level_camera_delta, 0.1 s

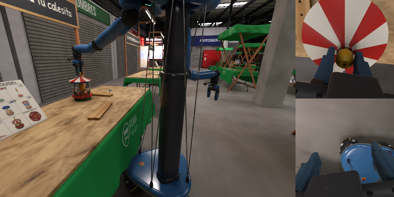R 615 352 1241, 0 100 0, 24 0 -97, 94. L -653 147 1319, 0 100 0, -29 -1 -96, 36. Base. Camera 1168, 0 28 96, 100 -1 0

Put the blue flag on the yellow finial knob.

R500500500 L500490499500500500526
